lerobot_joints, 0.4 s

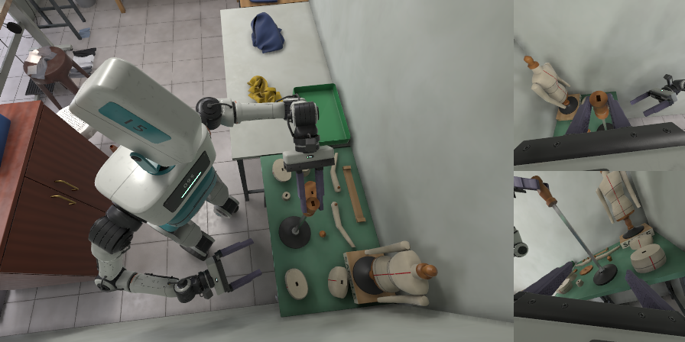R joints -14 31 -8 127 -98 40 -11, 416 -72 949, 54 82 -18, 55 -52 -65, 128. L joints 76 41 -30 111 -95 91 12, 505 117 1231, 50 -60 -63, -76 -65 0, 36. Torso joints 379. Base. Camera 487 -127 1950, -22 33 -92, 85 52 -2
{"right_j1.pos": -14.1, "right_j2.pos": 30.9, "right_j3.pos": -8.1, "right_j4.pos": 126.8, "right_j5.pos": -98.5, "right_j6.pos": 40.2, "right_j7.pos": -10.6, "right_grip.pos": 100, "left_j1.pos": 75.5, "left_j2.pos": 41.4, "left_j3.pos": -30.3, "left_j4.pos": 111.2, "left_j5.pos": -95.2, "left_j6.pos": 90.5, "left_j7.pos": 11.6, "left_grip.pos": 28, "t1.pos": 379.5, "forward.pos": 0.0, "left.pos": 0.0, "turn_left.pos": 0.0}

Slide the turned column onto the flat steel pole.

{"right_j1.pos": -14.1, "right_j2.pos": 30.9, "right_j3.pos": -8.1, "right_j4.pos": 126.8, "right_j5.pos": -98.5, "right_j6.pos": 40.2, "right_j7.pos": -10.5, "right_grip.pos": 100, "left_j1.pos": 74.3, "left_j2.pos": 41.9, "left_j3.pos": -30.3, "left_j4.pos": 111.9, "left_j5.pos": -95.5, "left_j6.pos": 89.8, "left_j7.pos": 11.4, "left_grip.pos": 21, "t1.pos": 379.4, "forward.pos": 0.0, "left.pos": 0.0, "turn_left.pos": 0.0}
